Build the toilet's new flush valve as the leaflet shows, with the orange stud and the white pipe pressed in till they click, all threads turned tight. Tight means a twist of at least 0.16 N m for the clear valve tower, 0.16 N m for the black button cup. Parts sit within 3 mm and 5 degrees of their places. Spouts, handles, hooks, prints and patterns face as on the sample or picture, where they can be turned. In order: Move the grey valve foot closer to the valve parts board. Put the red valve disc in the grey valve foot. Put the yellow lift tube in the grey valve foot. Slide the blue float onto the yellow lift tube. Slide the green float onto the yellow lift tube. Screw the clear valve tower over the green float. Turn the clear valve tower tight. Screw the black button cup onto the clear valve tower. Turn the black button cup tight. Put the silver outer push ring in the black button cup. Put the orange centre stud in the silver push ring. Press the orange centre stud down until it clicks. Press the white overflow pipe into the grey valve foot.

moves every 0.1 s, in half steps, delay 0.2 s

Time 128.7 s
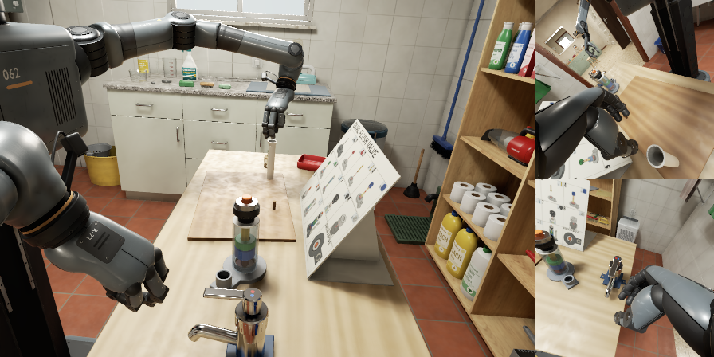C524 R460581339488592537596521480022t517528624i525566625m506566625r487540567e367496295 L508580515500600498531501595046t517484623i526422625m506422624r487460566e437510524

L504512522501492498500
L500508510501494498500
L499502504500496500500
hold
hold
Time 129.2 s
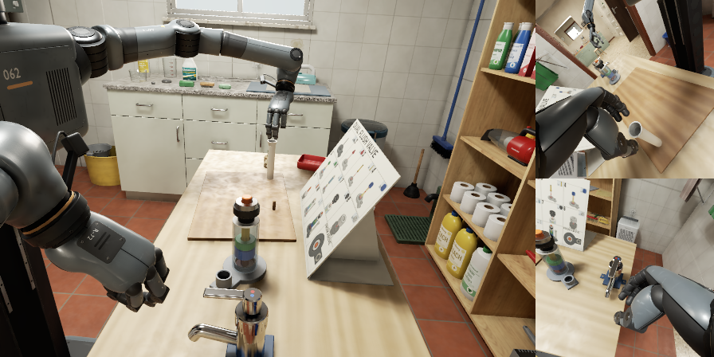C524 R460581339488592537596521480022t517528624i525566625m506566625r487540567e367496295 L510583525500600499522501598046t517484623i526422625m506422624r487460566e439514523

L501498498
hold
hold
hold
L495518497
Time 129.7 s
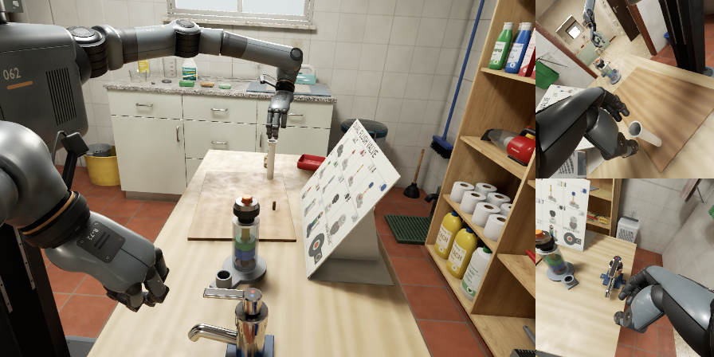C524 R460581339488592537596521480022t517528624i525566625m506566625r487540567e367496295 L510583525500600499521501598046t517484623i526422625m506422624r487460566e439514523

L491538496
L492548497500502500500
L497548500t500496500i500503500m500502500
L500540500500502500500t500491500i499509500m500508500
L501524498t500488500i499512500m500512500
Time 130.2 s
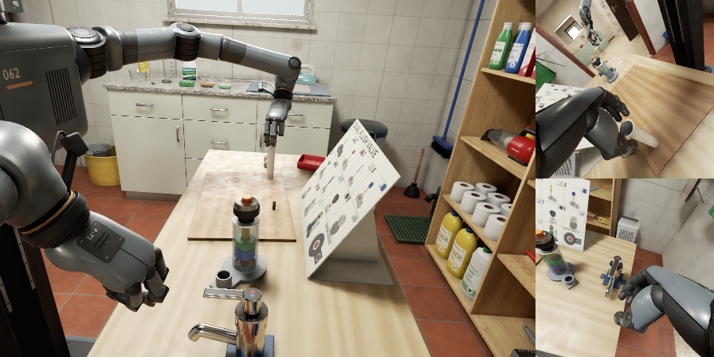C524 R460581339488592537596521480022t517528624i525566625m506566625r487540567e367496295 L509591525500600499522501598046t517484623i526422625m506422624r487460566e438516524

L500510500t500489500i499513500m500512500
Lt500491500i499506500m500510500
Lt500497500i500505499m500505500
L500500500t501499499i500504499m500501499
L500498500500502500500t501490497i499509498m500503498r500500498
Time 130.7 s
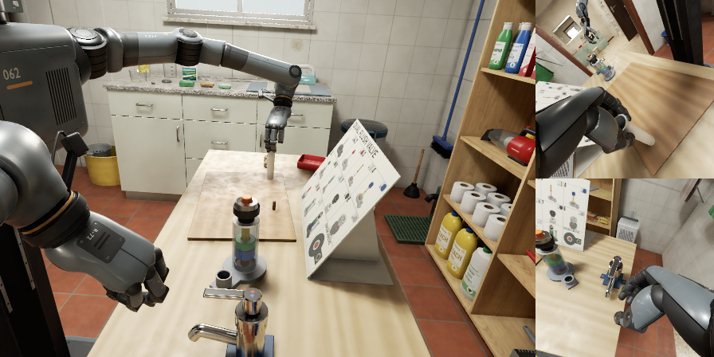C524 R460581339488592537596521480022t517528624i525566625m506566625r487540567e367496295 L509596525500600499523501597019t517471624i525435625m506437625r487460566e440520523

L500486500500506500500t502487496i499508498m500504498r500500497
L498468499500512500500t501486496i499509497m500505498
L490442500500518500500t502484495i499511497m500507498r500500497
L478426497500524500500t502481494i499512496m500508497r500500497
L456430476500526500500t503480493i499513496
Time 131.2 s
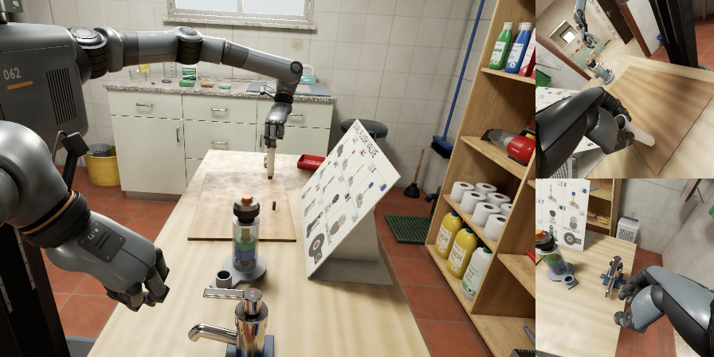C524 R460581339488592537596521480022t517528624i525566625m506566625r487540567e367496295 L508591525500600499529501596016t516470623i525437625m506439623r487460564e440519523

L434446451502528501500t503477492i499514495m500509496r500500497
L431462431500528500500t504474490i499516494m500510495
L442470417500528500500t504472489i499517494m500512495r500499497e459468520
L453478408499528502500t504473489m500511495e475474507
L459482402499526502500t504474490i499516494r500499498
